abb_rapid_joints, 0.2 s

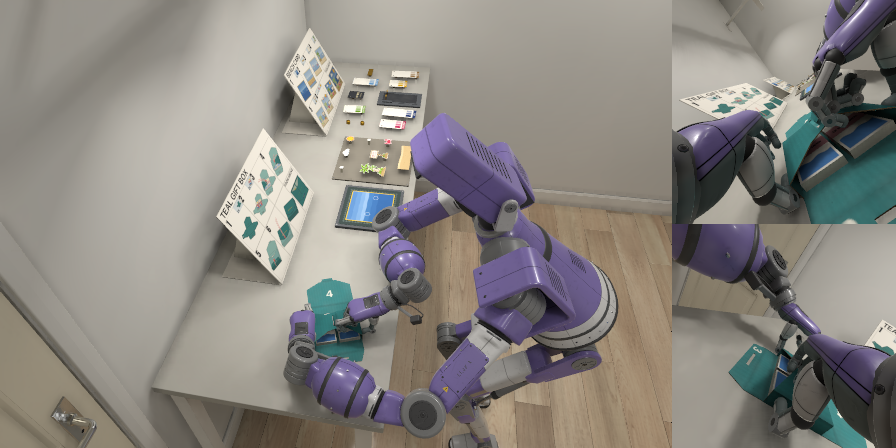R joints 88 8 -85 120 0 -101 79, 447 123 19, 33 8 -94, 92 19 34, 27, tips 16 18 107, 16 76 108, 6 44 74, -10 40 66. L joints 82 42 -46 79 115 -66 -69, 567 115 17, 6 -43 -90, -12 89 -44, 27, tips 16 -18 106, 16 -76 108, 7 -43 75, -10 -40 66. Torso joints 315. Base. Camera 398 848 1163, 8 -70 -71, -100 -6 -4
T_ROB_R: MoveAbsJ [88.1,7.6,-84.7,119.5,-0.4,-101.3,78.6], vmax, fine, tool0;
T_ROB_R: g_MoveTo 27.0;
T_ROB_R: Set_thumb [16.2,17.8,106.6];
T_ROB_R: Set_index [16.1,76.0,107.5];
T_ROB_R: Set_middle [6.0,43.5,74.2];
T_ROB_R: Set_ring [-10.1,40.4,66.2];
T_ROB_L: MoveAbsJ [82.4,41.9,-46.0,78.6,115.1,-65.8,-69.1], vmax, fine, tool0;
T_ROB_L: g_MoveTo 26.8;
T_ROB_L: Set_thumb [16.2,-17.6,106.4];
T_ROB_L: Set_index [16.1,-75.7,108.1];
T_ROB_L: Set_middle [6.5,-43.1,74.6];
T_ROB_L: Set_ring [-10.1,-40.3,65.9];
Set_torso [314.8];
Set_base [0.0,0.0,0.0];

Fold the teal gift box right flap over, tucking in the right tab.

T_ROB_R: MoveAbsJ [87.6,9.4,-82.6,120.2,3.1,-97.4,77.6], vmax, fine, tool0;
T_ROB_R: g_MoveTo 26.8;
T_ROB_R: Set_thumb [15.7,17.9,106.3];
T_ROB_R: Set_index [16.1,76.8,107.7];
T_ROB_R: Set_middle [6.4,43.5,74.3];
T_ROB_R: Set_ring [-10.2,40.4,66.6];
T_ROB_L: MoveAbsJ [82.4,41.9,-46.0,78.7,115.1,-65.7,-69.1], vmax, fine, tool0;
T_ROB_L: g_MoveTo 27.2;
T_ROB_L: Set_thumb [16.7,-17.1,106.5];
T_ROB_L: Set_middle [6.5,-43.1,74.7];
T_ROB_L: Set_ring [-10.1,-40.3,66.0];
Set_base [0.1,-0.1,0.0];
